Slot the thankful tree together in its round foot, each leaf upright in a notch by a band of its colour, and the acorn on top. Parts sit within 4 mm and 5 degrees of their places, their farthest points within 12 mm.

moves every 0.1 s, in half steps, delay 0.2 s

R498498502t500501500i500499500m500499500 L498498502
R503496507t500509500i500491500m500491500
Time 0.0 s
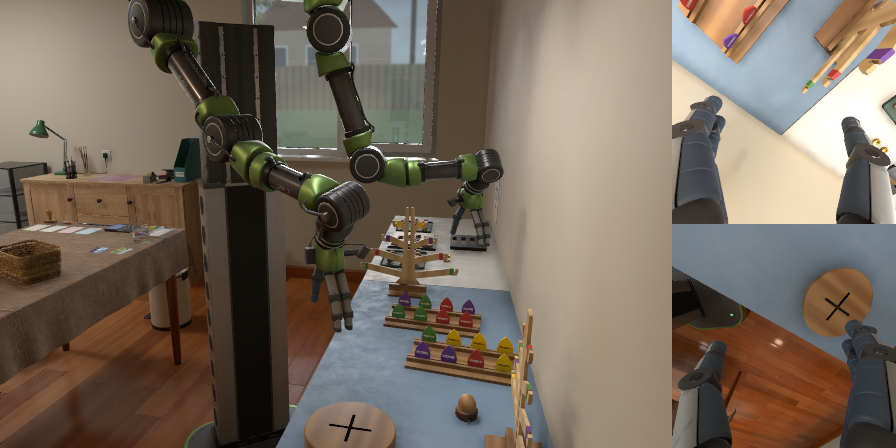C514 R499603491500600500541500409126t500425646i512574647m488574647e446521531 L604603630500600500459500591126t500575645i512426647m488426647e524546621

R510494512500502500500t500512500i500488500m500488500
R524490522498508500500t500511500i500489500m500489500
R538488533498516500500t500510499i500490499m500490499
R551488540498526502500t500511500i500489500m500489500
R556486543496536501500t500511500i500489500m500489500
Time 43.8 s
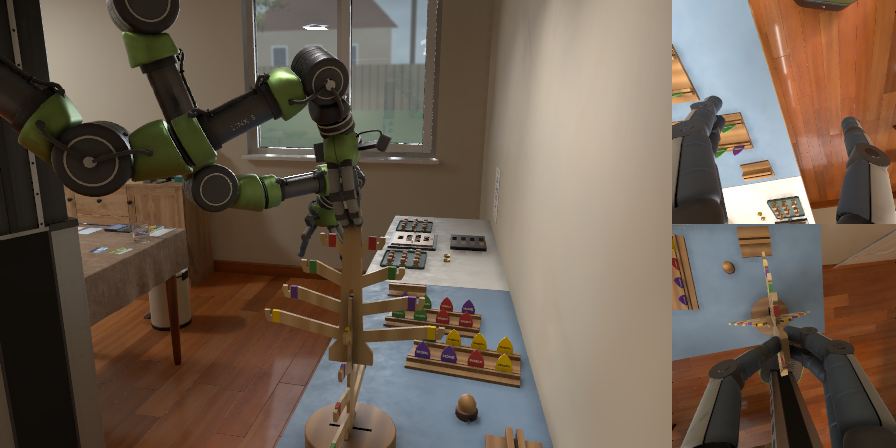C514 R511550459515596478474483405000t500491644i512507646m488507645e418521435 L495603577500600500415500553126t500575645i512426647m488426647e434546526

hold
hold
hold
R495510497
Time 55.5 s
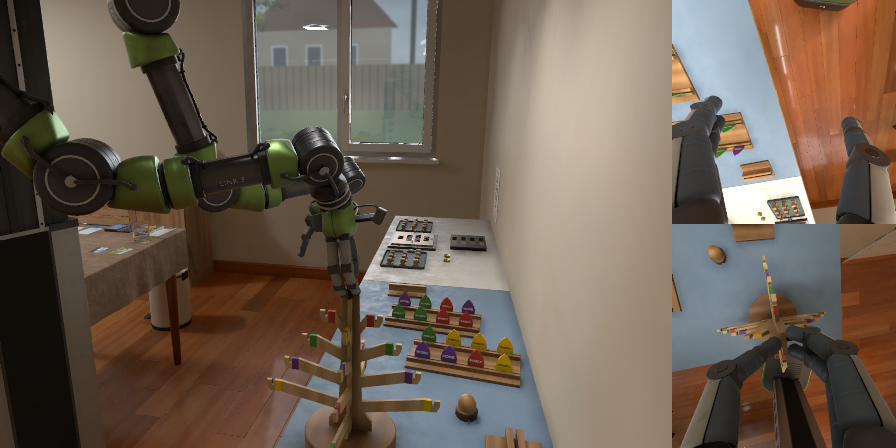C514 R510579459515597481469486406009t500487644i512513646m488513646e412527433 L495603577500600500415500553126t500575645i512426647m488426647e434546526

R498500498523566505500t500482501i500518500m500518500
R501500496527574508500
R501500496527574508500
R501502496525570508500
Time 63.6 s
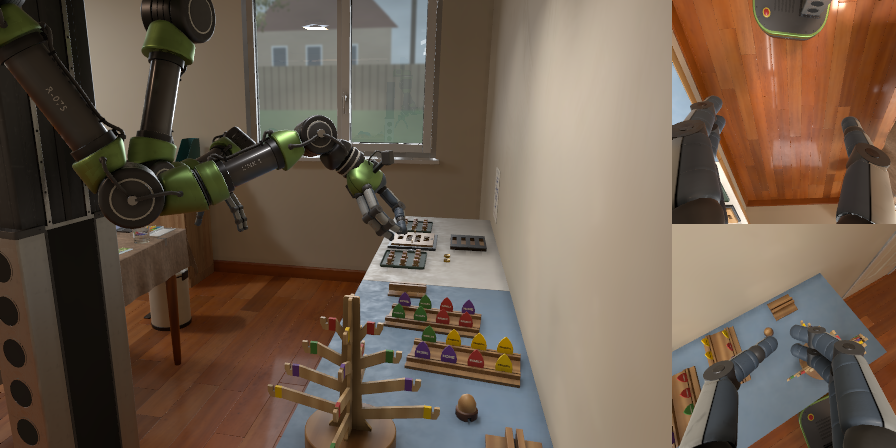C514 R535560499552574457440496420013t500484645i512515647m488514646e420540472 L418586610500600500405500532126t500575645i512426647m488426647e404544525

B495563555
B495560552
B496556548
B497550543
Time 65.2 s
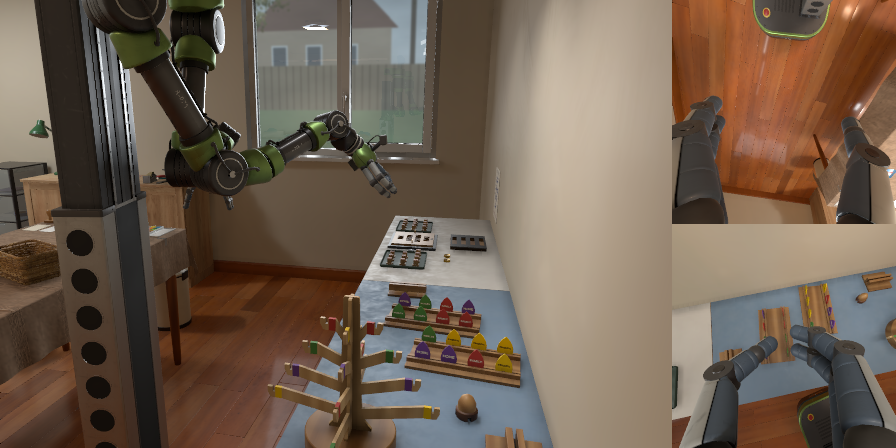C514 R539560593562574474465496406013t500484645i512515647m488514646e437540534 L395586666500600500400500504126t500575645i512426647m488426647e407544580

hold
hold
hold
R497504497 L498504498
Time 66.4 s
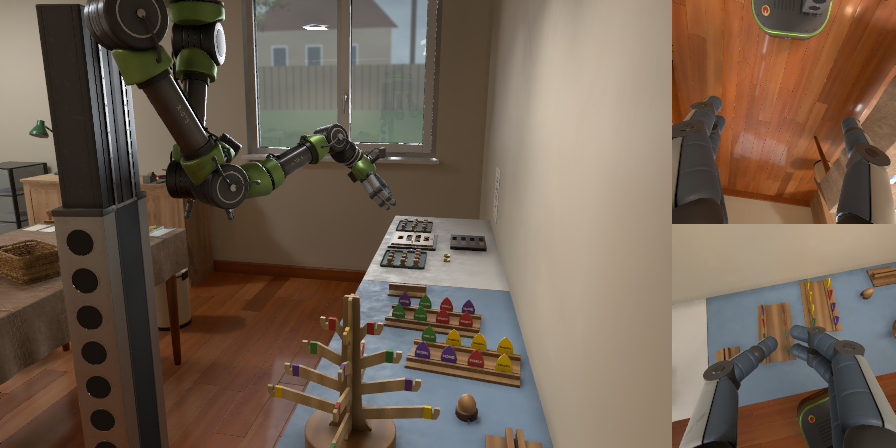C514 R539573594562574474465496406013t500484645i512515647m488514646e437549534 L395599666500600500400500504126t500575645i512426647m488426647e407554580

R497556497e500558500 L498558498e500558500
R497558497e500558500 L498558498e500558500
R497554497e500558500 L498556498e500558500
R498554498e500558500 L498556498e500558500
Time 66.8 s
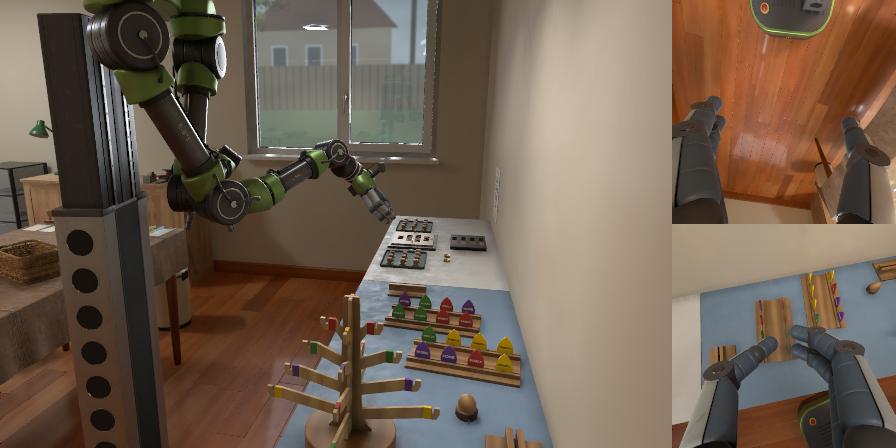C514 R539581594562574474465496406013t500484645i512515647m488514646e437558534 L395607666500600500400500504126t500575645i512426647m488426647e407562580

R498554498e502558500 L498556500e500558500
R498554500e502558500 L498554500e500558502
R498556500e500558500 L498556500e500558500
R498556500e500558500 L498556500e500558500
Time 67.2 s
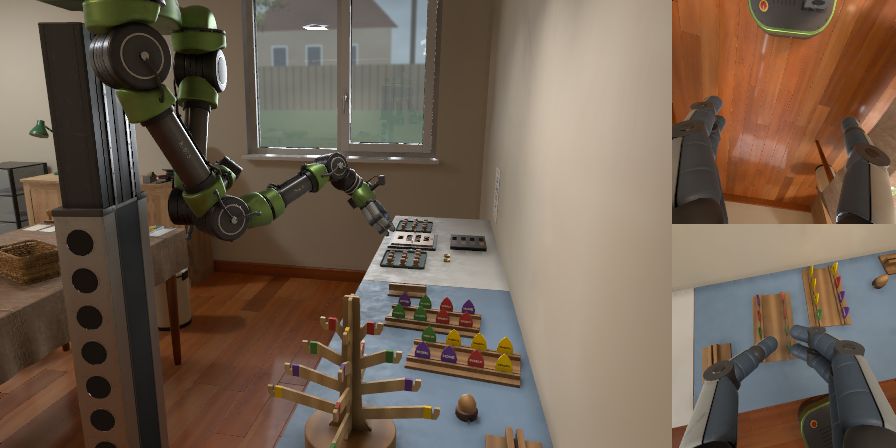C514 R539591594562574474465496406013t500484645i512515647m488514646e437567534 L395617666500600500400500504126t500575645i512426647m488426647e407571580

R498558498e500558500 L498558498e500558500
R498556498e500558500 L498558498e500558500
R498550498e502558500 L498552498e500558500
R497540497e502554502 L498540498e500556502
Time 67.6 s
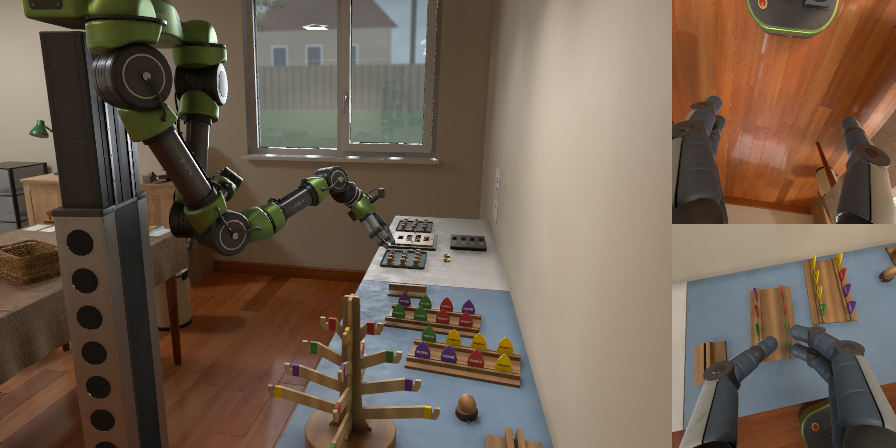C514 R539600594562574474465496406013t500484645i512515647m488514646e437576534 L395626666500600500400500504126t500575645i512426647m488426647e407580580

R496524499e502538502 L496524499e500540502
hold
hold
L498502498
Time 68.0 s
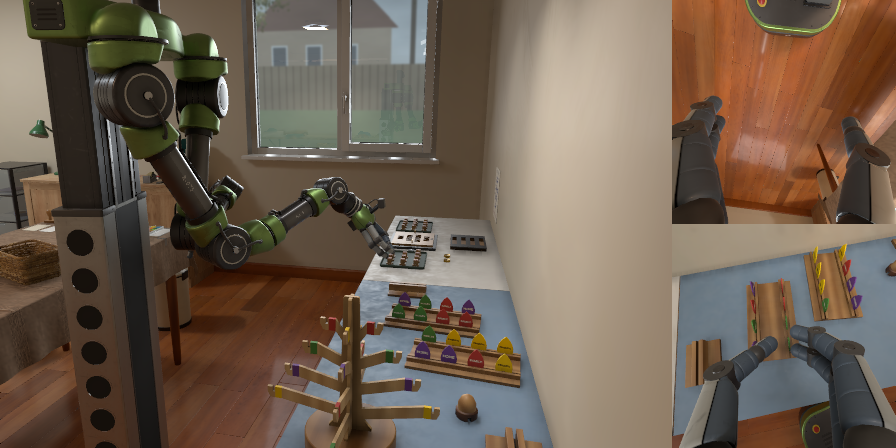C514 R539604594562574474466496406013t500484645i512515647m488514646e437583534 L395630666500600500400500504126t500575645i512426647m488426647e407587581

R498500498
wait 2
R501508496
R502520492
R507542487
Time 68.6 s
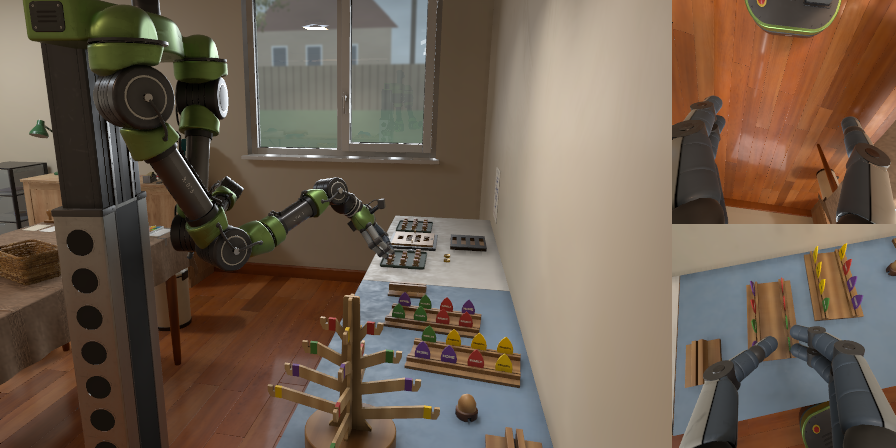C514 R539604594562574474465496406013t500484645i512515647m488514646e437583535 L395630666500600500400500504126t500575645i512426647m488426647e407587581

R512562484
R517586477
R522604474
R520608476
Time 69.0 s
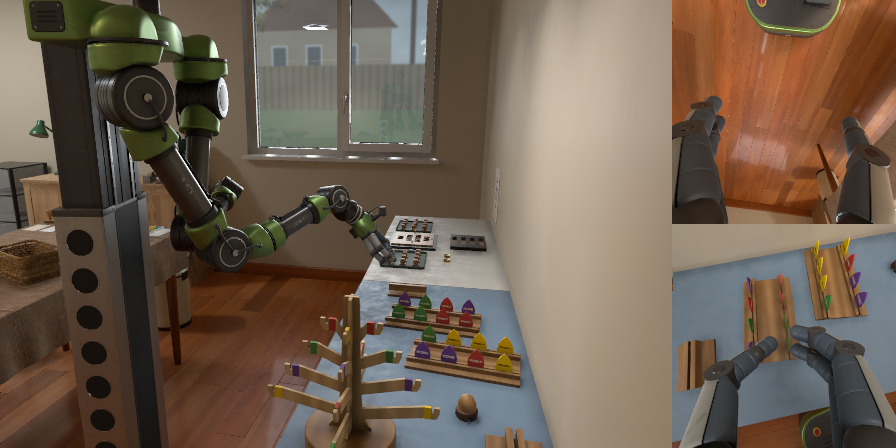C514 R542614591562574474465496406013t500484645i512515647m488514646e437584533 L395630666500600500400500504126t500575645i512426647m488426647e407587581

R515602481500500500500
R507582489
R502562492
R499540496
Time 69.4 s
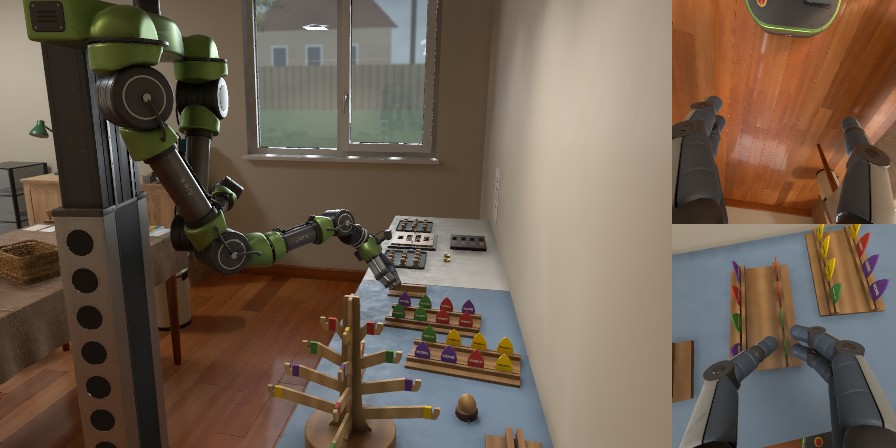C514 R544629589562574474465496406013t500484645i512515647m488514646e437584531 L395630666500600500400500504126t500575645i512426647m488426647e407587581

R498524498
hold
R498506500
hold
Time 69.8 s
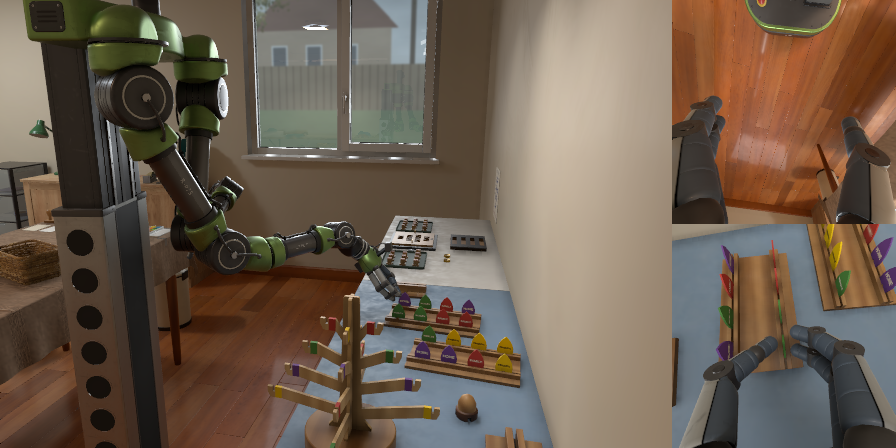C514 R544634589562574474465496406013t500484645i512515647m488514646e437584531 L395630666500600500400500504126t500575645i512426647m488426647e407587581

hold
hold
hold
R498498498
hold
R500498498
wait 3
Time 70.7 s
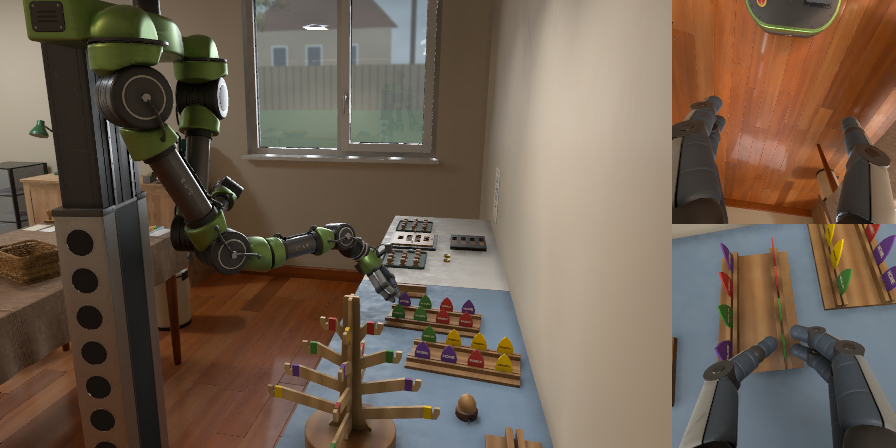C514 R544634589562574474465496406013t500484645i512515647m488514646e438584531 L395630666500600500400500504126t500575645i512426647m488426647e407587581

R498508500
R498520500
R496538499498500500500
R498550500t500504500i500496500m500496500
R496552499t500505500i500495500m500495500
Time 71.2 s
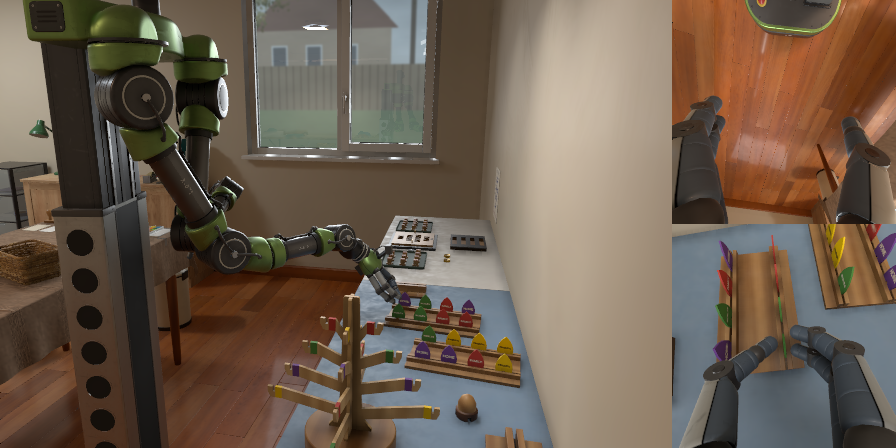C514 R544636589562574474465496406013t500484645i512515647m488514646e438584532 L395630666500600500400500504126t500575645i512426647m488426647e407587581

R498542500t500505500i500495500
R496528499t500505500i500495500m500495500
Rt500505500i500495500m500495500
R498504498t500505500i500495500m500495500
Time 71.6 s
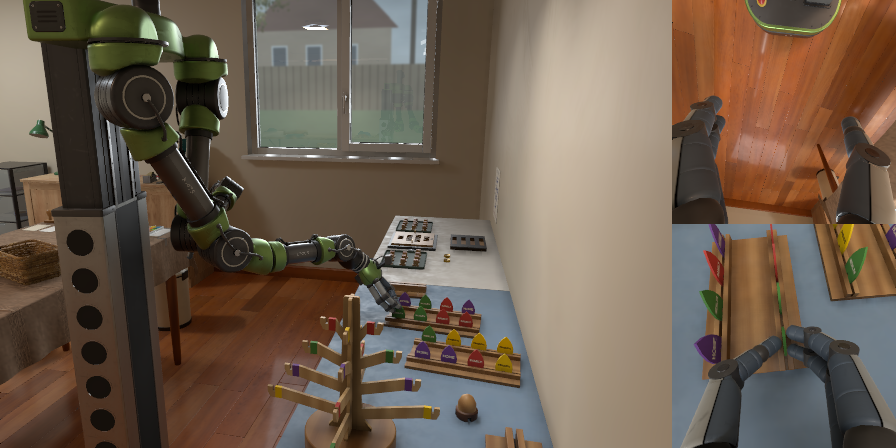C514 R544644589562574473465495406003t500490645i512510647m488510647e439583533 L395630666500600500400500504126t500575645i512426647m488426647e407587580

R498498498t500501499i500499499m500499499
R498490498t500513493i500490495m500490495
R498480498t500524484i500481489m500480489
R497464495t500531478i500474485m500474485
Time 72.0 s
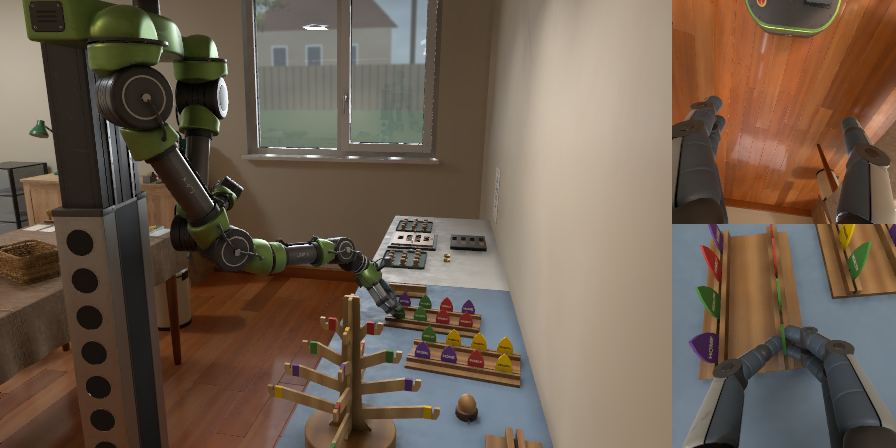C514 R544644589562574473465495406000t500492645i512508647m488508647e439583533 L395630666500600500400500504126t500575645i512426647m488426647e407587580

R494454489
R488448471t500528481
R483446447m500474485
R484440416
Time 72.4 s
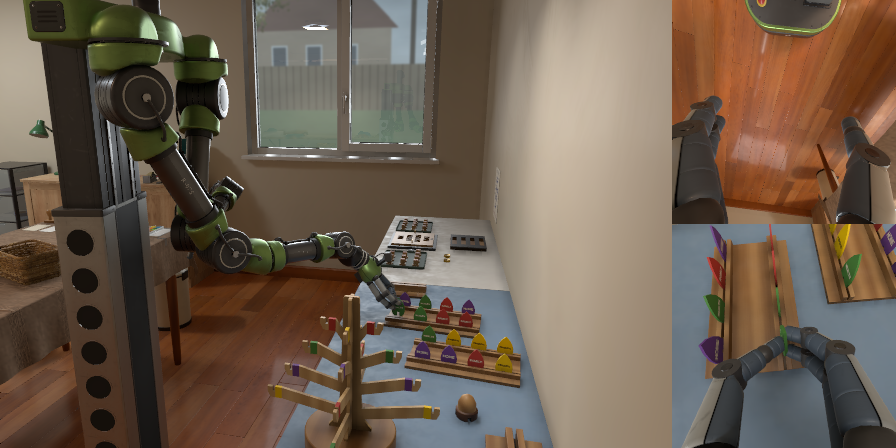C514 R544638587562574473465495406000t500494643i512507646m488507646e437584531 L395630666500600500400500504126t500575645i512426647m488426647e407587581

R485436390
R492432371
R495430364
R500430361502498500500
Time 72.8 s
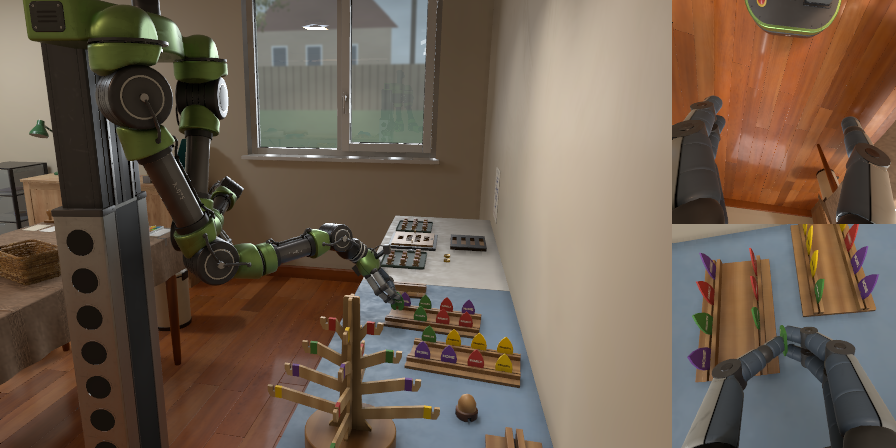C514 R542628571562574474466495406000t500494643i512507646m488507646e430589522 L395630666500600500400500504126t500575645i512426647m488426647e407587581

R503430359
R505432358
R505432358
R505432358
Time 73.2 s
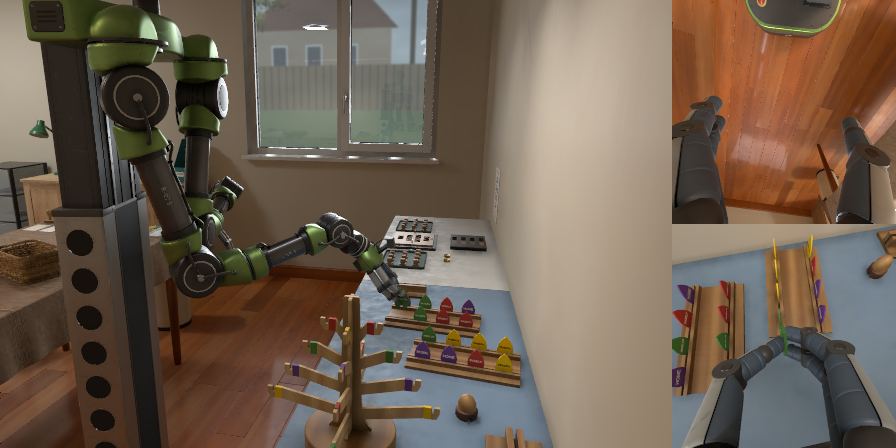C514 R543619552562575475466496406000t500494643i512507646m488507646e425592514 L395630666500600500400500504126t500575645i512426647m488426647e407587581

R503434357500500500500
R503436357
R501438355500498500500
R499440354
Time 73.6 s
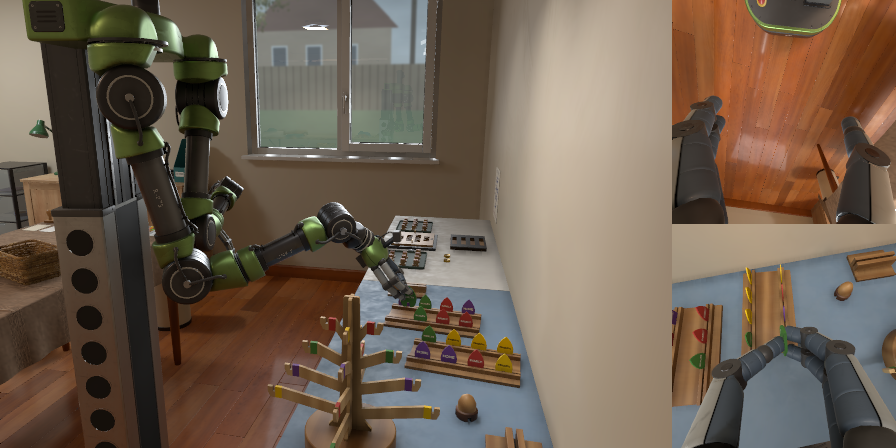C514 R544609530562575476467497406000t500494643i512507646m488507646e423592509 L395630666500600500400500504126t500575645i512426647m488426647e407587581

R496440354
R492444353
R488446352500500500500
R486450351
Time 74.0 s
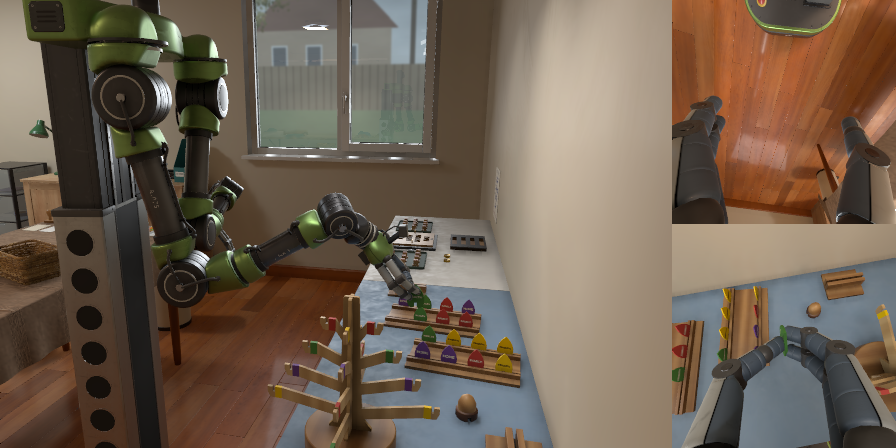C514 R544600507562575477468497405000t500494643i512507646m488507646e425592504 L395630666500600500400500504126t500575645i512426647m488426647e407587581

R481454352500498500500t500527482m500473484
R476460351
R468464349
R462470350500500500500
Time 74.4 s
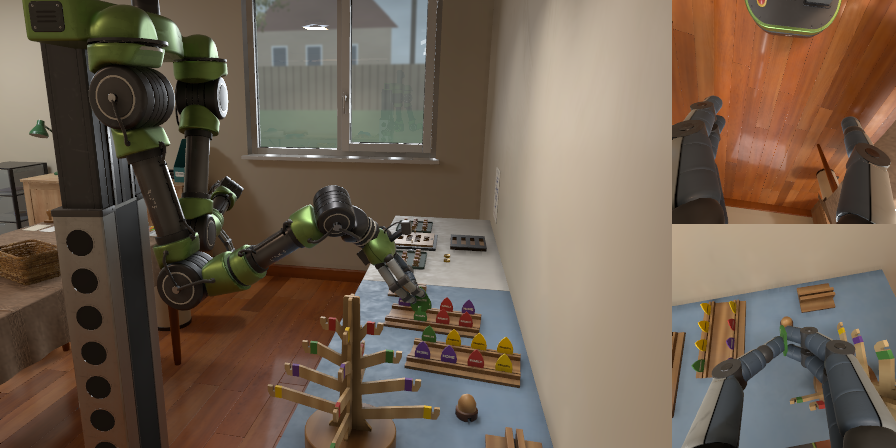C514 R542592482562575478469497405000t500494643i512507646m488507646e428591499 L395630666500600500400500504126t500575645i512426647m488426647e407587581

R455478353502500500500
R446486355
R439496358
R430506362500498500500
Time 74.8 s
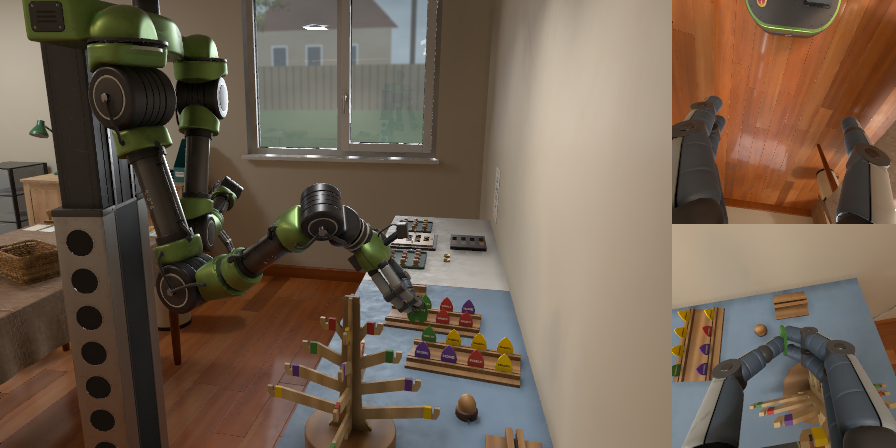C514 R536589462562575478469498405000t500494643i512507646m488507646e430590492 L395630666500600500400500504126t500575645i512426647m488426647e407587581

R423516366
R413528374
R407538383
R400552396
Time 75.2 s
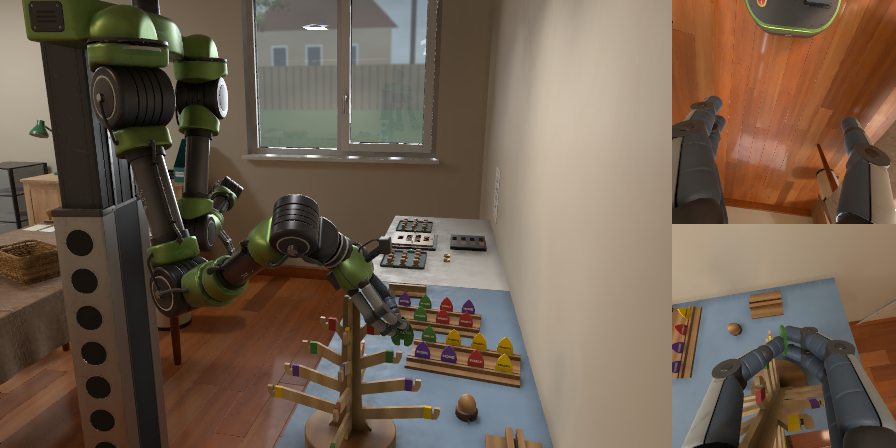C514 R524592438563575479470499405000t500494643i512507646m488507646e428589485 L395630666500600500400500504126t500575645i512426647m488426647e407587581

R398564408
R396580426
R400590443t500527483i500474485
R415594467
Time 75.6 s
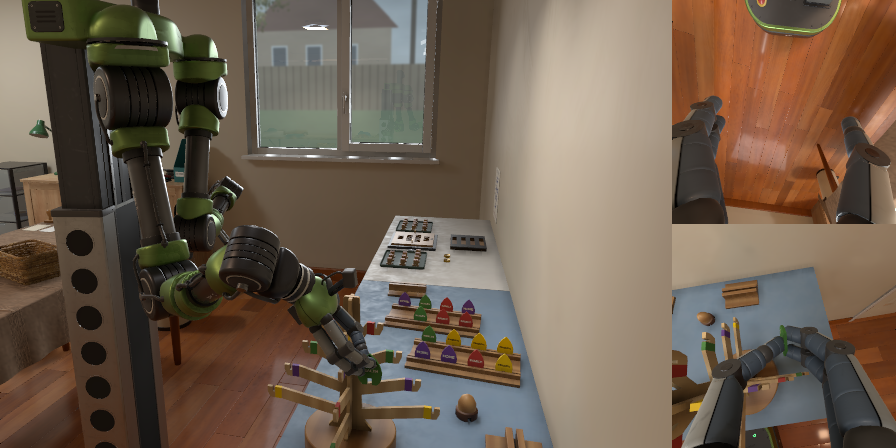C514 R510600425563575479470499405000t500494643i512507646m488507646e422590483 L395630666500600500400500504126t500575645i512426647m488426647e407587581

R437590488
R464576506
R482558515
R493540515
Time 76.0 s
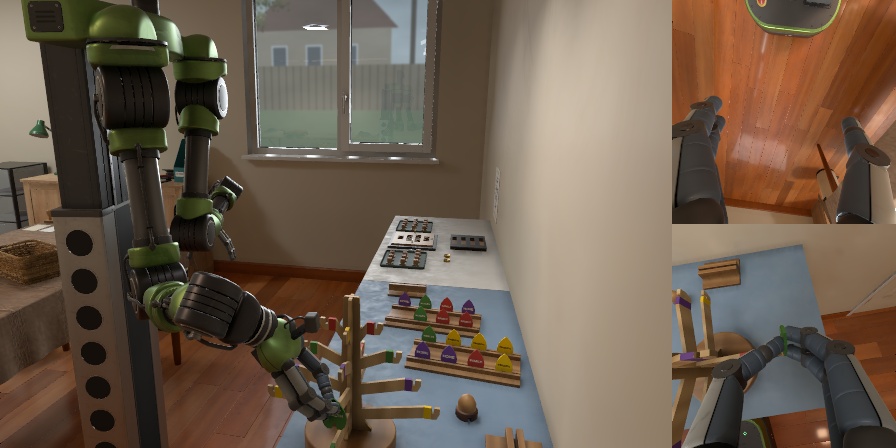C514 R499615421563575479470499405000t500494643i512507646m488507646e416592487 L395630666500600500400500504126t500575645i512426647m488426647e407587581

R498522510
R499512506
R500506502
hold
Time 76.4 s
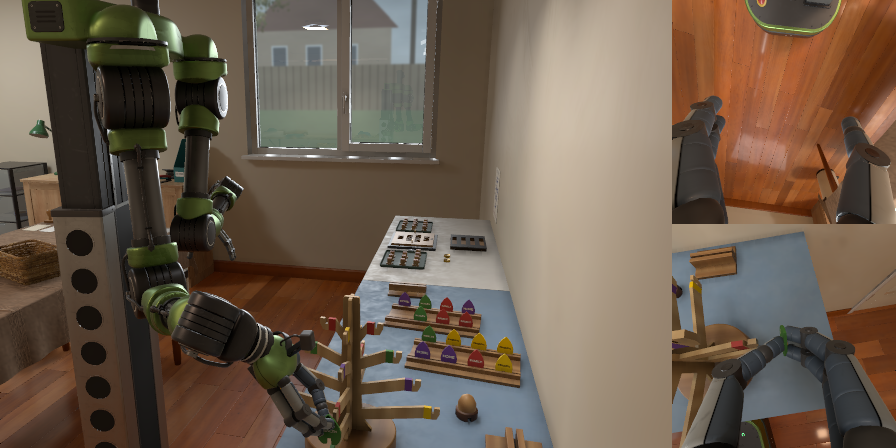C514 R499619422562575479470498405000t500494643i512507646m488507646e415592490 L395630666500600500400500504126t500575645i512426647m488426647e407587581

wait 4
R497498503
R499498506t500526484m500473483
hold
hold
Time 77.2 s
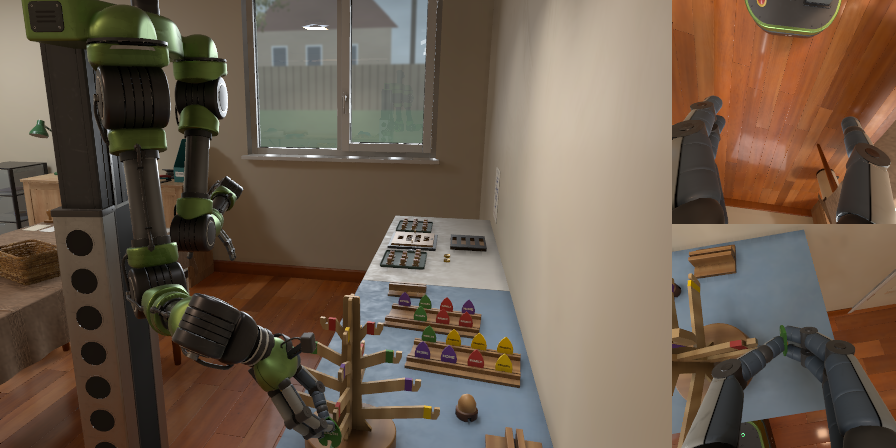C514 R499620422562575479470498405000t500494643i512507646m488507646e414592490 L395630666500600500400500504126t500575645i512426647m488426647e407587581

hold
hold
R500500502500500502500
R500502502498502502500
R502504502495502503500
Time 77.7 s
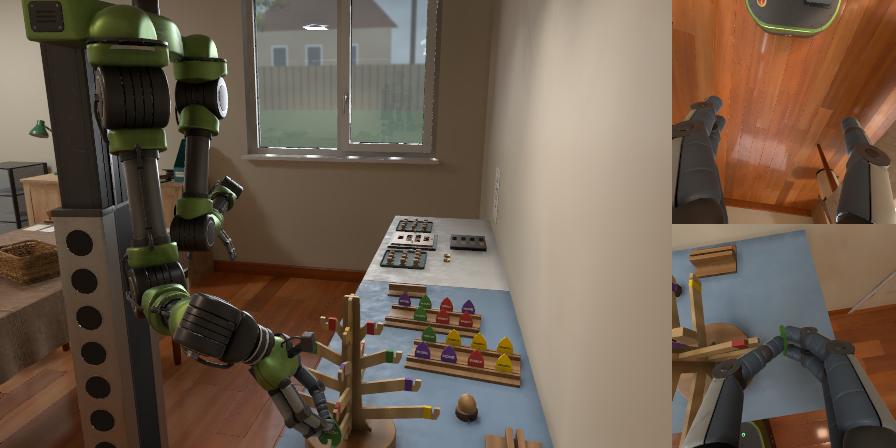C514 R499620423562576479470498405000t500494644i512507646m488507646e414592490 L395630666500600500400500504126t500575645i512426647m488426647e407587581

R502506502495504503500
R503508505495502503500
R501510504496502501500
R499514504
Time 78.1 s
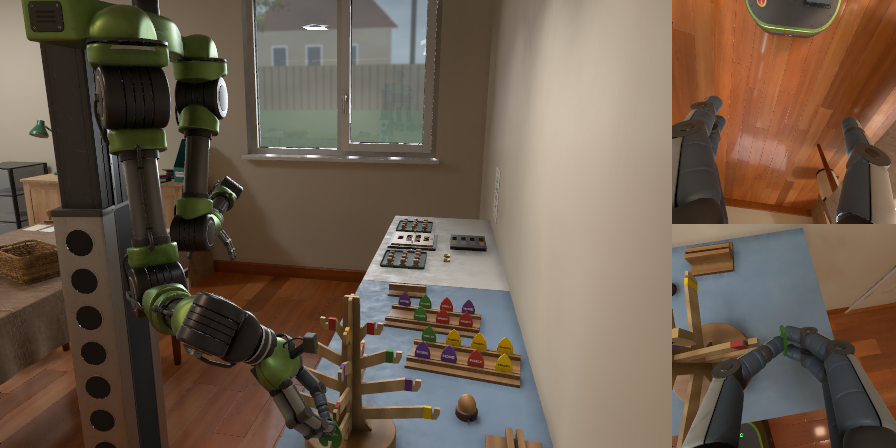C514 R500621423561576476469495405000t500494644i512507646m488507646e414593491 L395630666500600500400500504126t500575645i512426647m488426647e407587581

R498518500500502500500
R498520500
R498520498
R498520500500500500500
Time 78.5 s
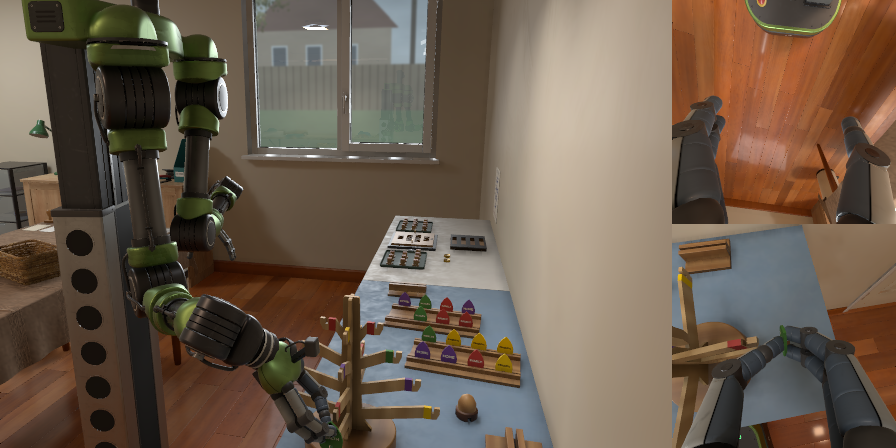C514 R500624423560576475468495405000t500494644i512507646m488507646e414593492 L395630666500600500400500504126t500575645i512426647m488426647e407587581

R498518502498500502500
R499514504
R499506506
R501504506498500500500
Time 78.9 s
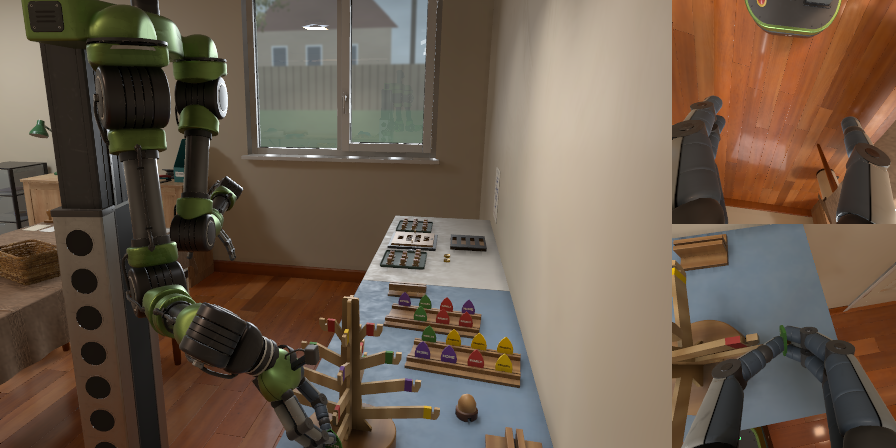C514 R499627423560576475468494405000t500494644i512507646m488507646e414593492 L395630666500600500400500504126t500575645i512426647m488426647e407587581

R501504506
R499508504498500500500
R498512502498498502500
R498514502
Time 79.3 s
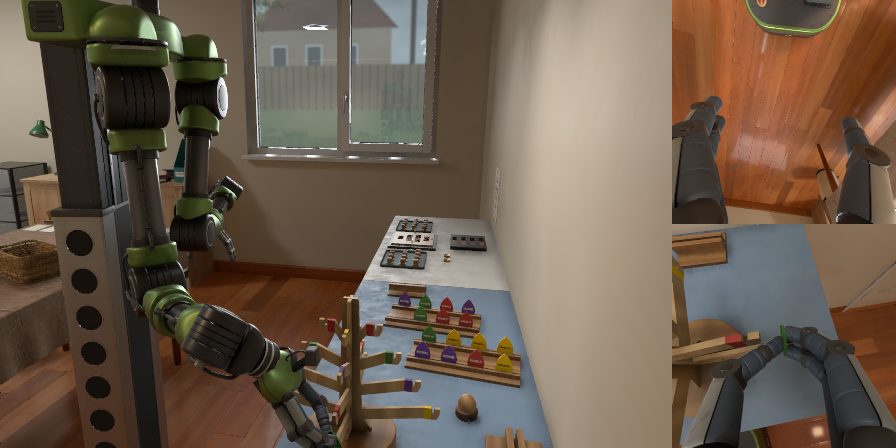C514 R500627423560575474468493406000t500494644i512507646m488507646e413593493 L395630666500600500400500504126t500575645i512426647m488426647e407587581

R500512502
R500508502500500500500
Rt500526485i500473484m500472483
hold
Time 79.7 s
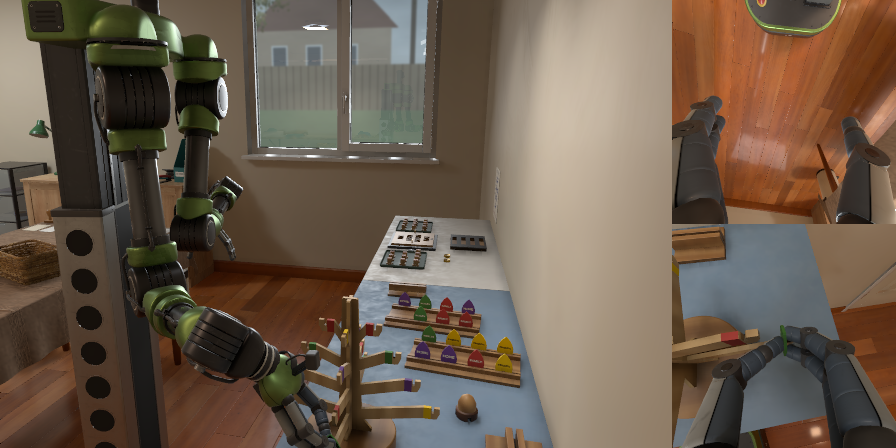C514 R499629423560576474469492405000t500494644i512507646m488507646e413593493 L395630666500600500400500504126t500575645i512426647m488426647e407587581

hold
R498502502502500498500
R498500500505498497500t500520489i500480489m500479488
Rt500507497i500493497m500492497
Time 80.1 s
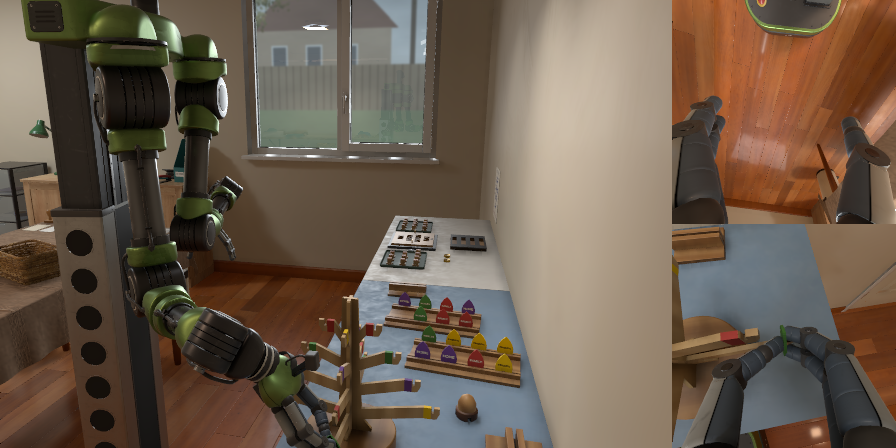C514 R499629423560575474468492405000t500494644i512507646m488507646e413593493 L395630666500600500400500504126t500575645i512426647m488426647e407587581

Rt500499500i500501500m500501500
Rt500498500i500502500m500502500
Rt500497500i500503500m500503500
Rt500497500i500503500m500503500
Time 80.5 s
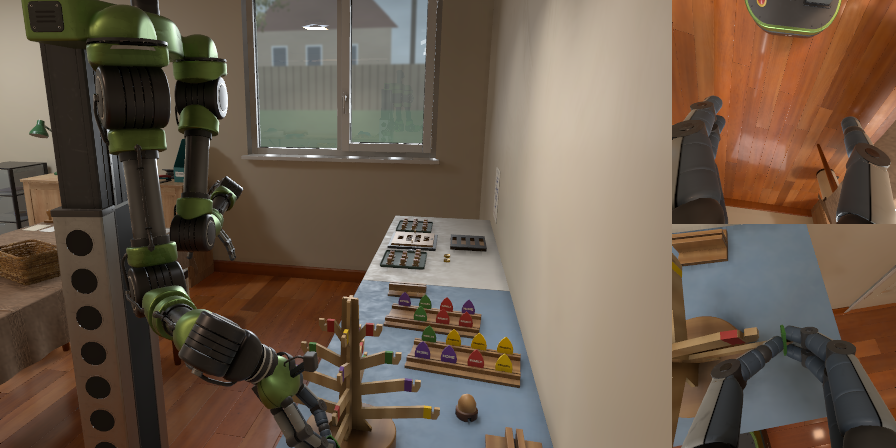C514 R499629423561575476469495405000t500491644i512509646m488509646e413593492 L395630666500600500400500504126t500575645i512426647m488426647e407587581

hold
R498496502
hold
R498496502506494499500
R496496499511490498500t500498500i500501500m500501500
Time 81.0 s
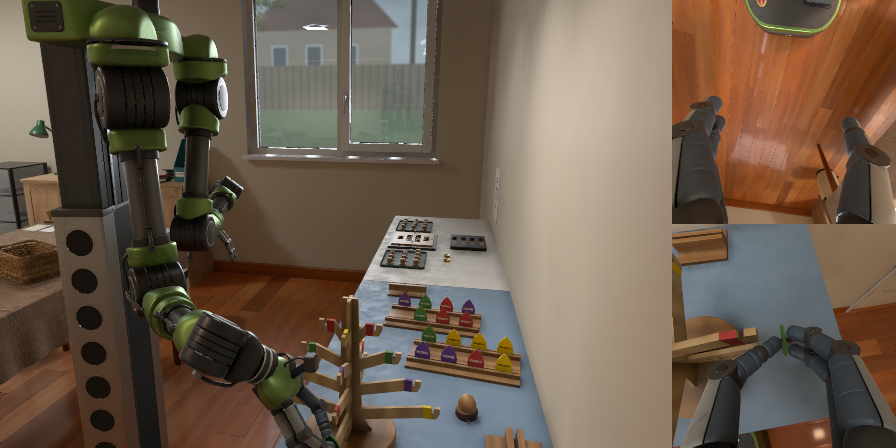C514 R499629423561575476469495405006t500489644i512512646m488512646e413593492 L395630666500600500400500504126t500575645i512426647m488426647e407587581

R490492500t500497501
R481486504507494497500i500501500m500501500
R466474507i500501500m500501500
R455466510t500498500i500502500m500502500
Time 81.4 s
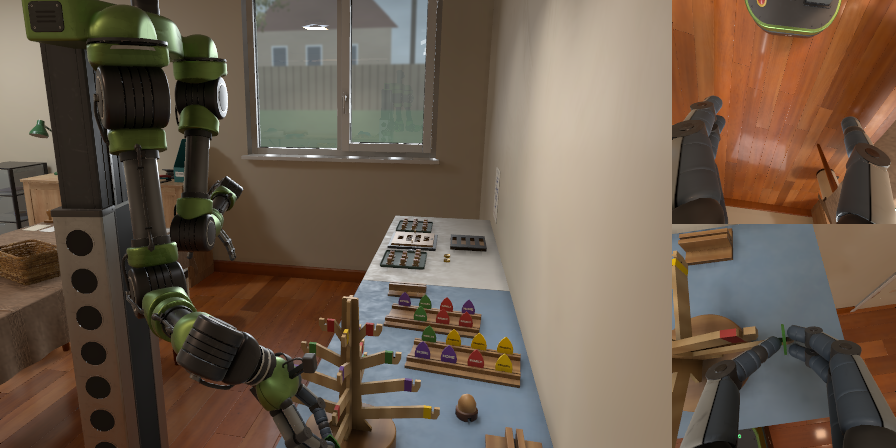C514 R499629423563576481473499404009t500487645i512512646m488512646e414592490 L395630666500600500400500504126t500575645i512426647m488426647e407587581

R457462509t500498500
R470460506
R492450498
R516434491m500501500
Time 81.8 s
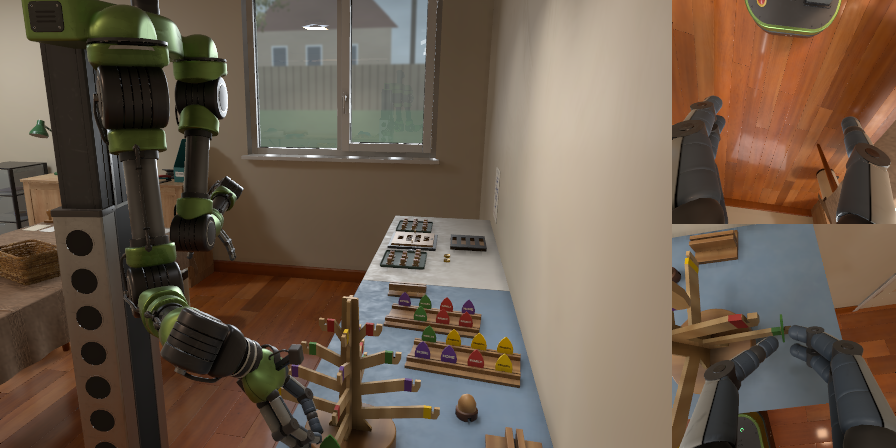C514 R493624424563576483473500404012t500485645i512514646m488514646e412593492 L395630666500600500400500504126t500575645i512426647m488426647e407587581

R541414489
R561396491500502500500
R580386499
R592386512498502500500
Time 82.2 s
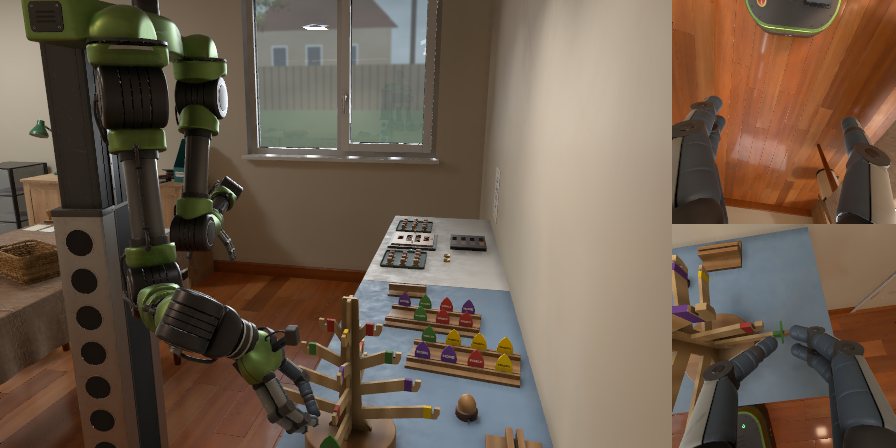C514 R497612423563576482473500404013t500484645i512514646m488515646e415592488 L395630666500600500400500504126t500575645i512426647m488426647e407587581

R602392529498502500500
R606404548498504500500
R608420569
R608436585
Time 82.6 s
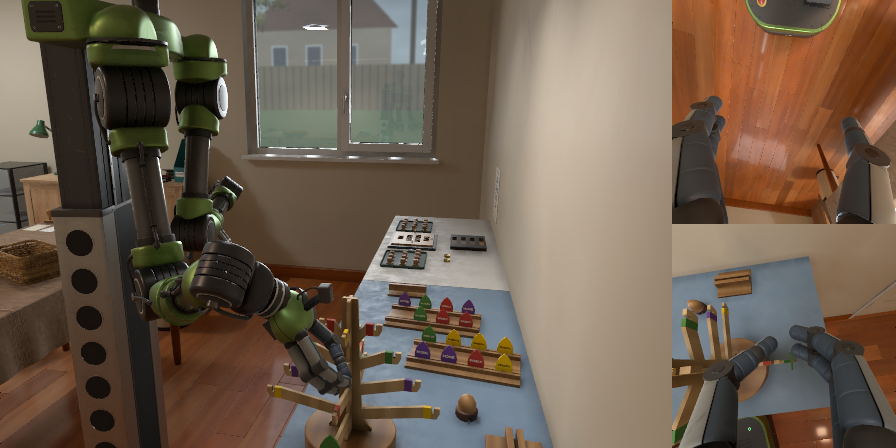C514 R512595426562576481472499404014t500484645i512514646m488515646e424589481 L395630666500600500400500504126t500575645i512426647m488426647e407587581

R605456601498502498500
R600472612498502498500
R594490621498504498500
R589502626
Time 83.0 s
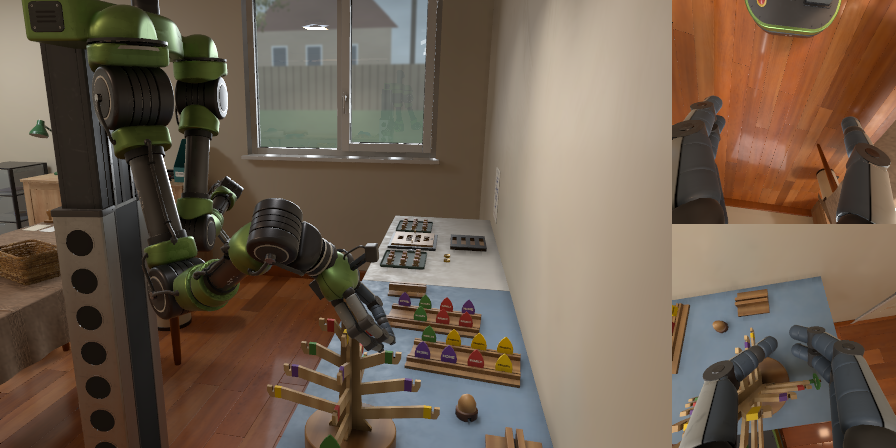C514 R526588437562576480470498404014t500484645i512514646m488515646e431588483 L395630666500600500400500504126t500575645i512426647m488426647e407587581

R584514629
R580522630498502500500
R578530630
R576538629498504500500
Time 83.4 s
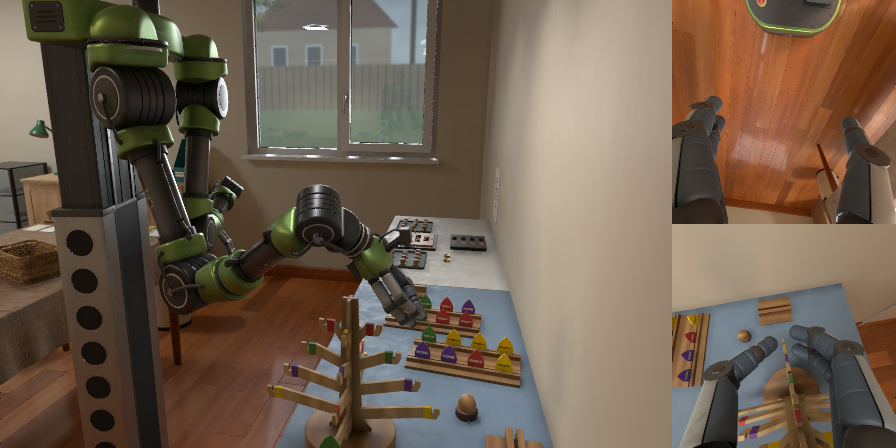C514 R540588457562575478469498405014t500484645i512514646m488515646e435588489 L395630666500600500400500504126t500575645i512426647m488426647e407587580

R574542629
R572548629
R572552627498502498500
R571556624498502498500
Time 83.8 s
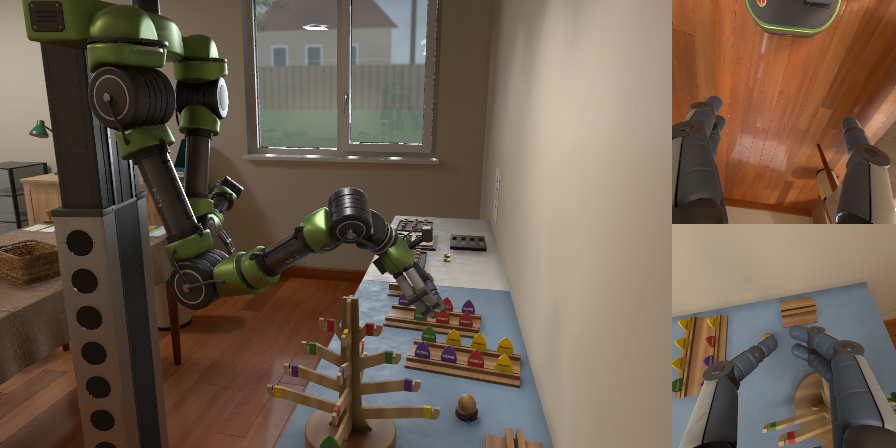C514 R554595479561575476467497406014t500484645i512514646m488515646e438588496 L395630666500600500400500504126t500575645i512426647m488426647e407587580

R571560622498504498500
R572564620
R571570616
R571574612500502500500
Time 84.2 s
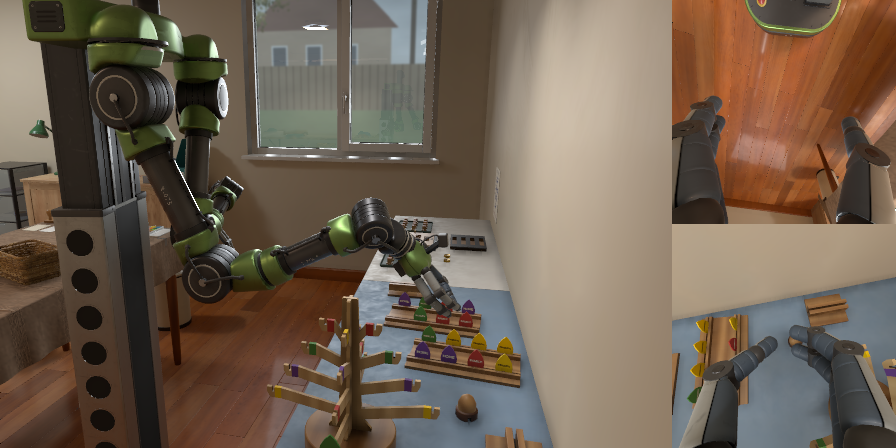C514 R565605498561575474465496406014t500484645i512514646m488515646e442587502 L395630666500600500400500504126t500575645i512426647m488426647e407587580

R569584605500502500500
R567590597
R553594577
R539594556
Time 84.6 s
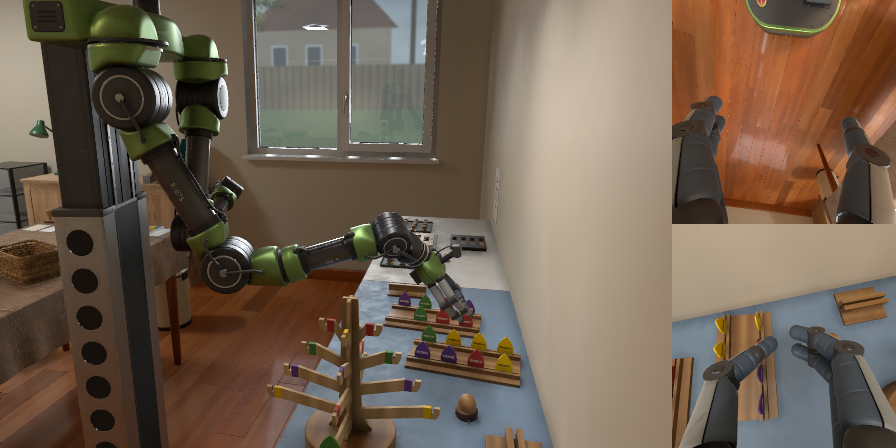C514 R576617514560575473464496407014t500484645i512514646m488515646e450583508 L395630666500600500400500504126t500575645i512426647m488426647e407587580

R522580531
R510564512500500498500
R501542504
R498524500
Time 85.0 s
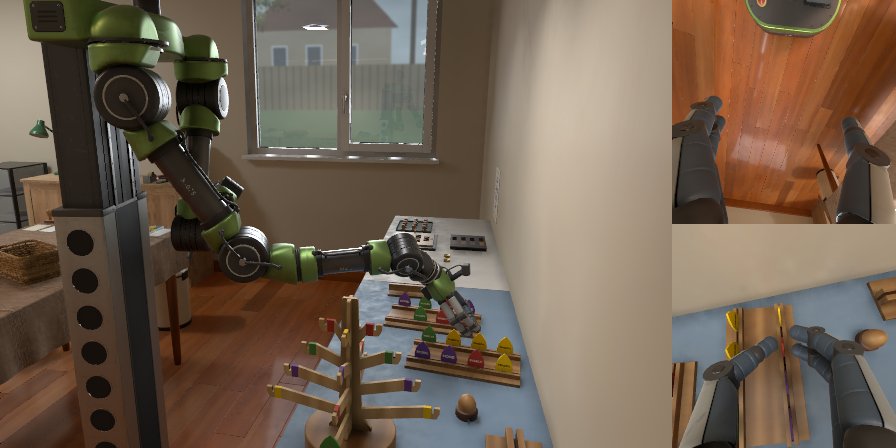C514 R581630522561575473464496407014t500484645i512514646m488515646e456579510 L395630666500600500400500504126t500575645i512426647m488426647e407587581

R498512500500500500500
R498506500
hold
hold
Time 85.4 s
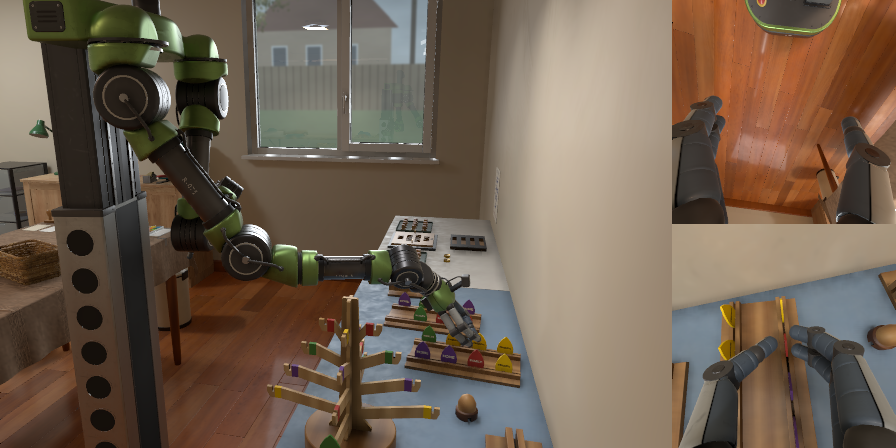C514 R581634522561575473463496407014t500484645i512514646m488515646e456579511 L395630666500600500400500504126t500575645i512426647m488426647e407587581

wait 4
R497498497
hold
hold
hold
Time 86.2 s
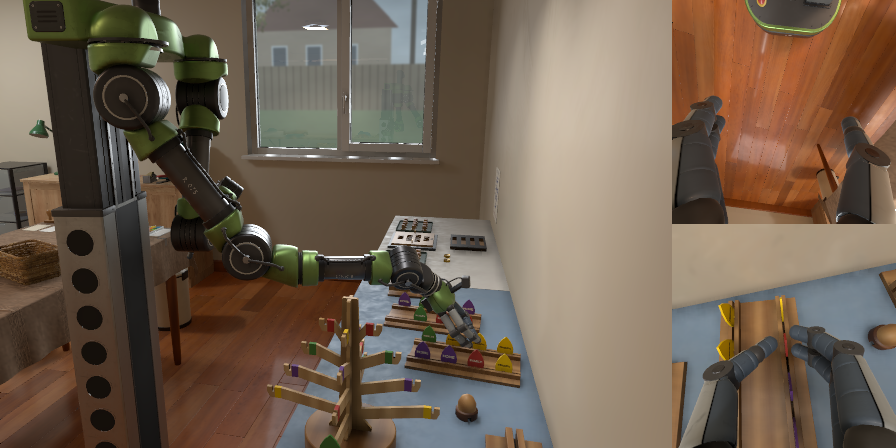C514 R581634522561575473463496407014t500484645i512514646m488515646e456579511 L395630666500600500400500504126t500575645i512426647m488426647e407587581

hold
R498510498
R497522495500502498500
R497538495
R497548495t500504500i500497500m500496500
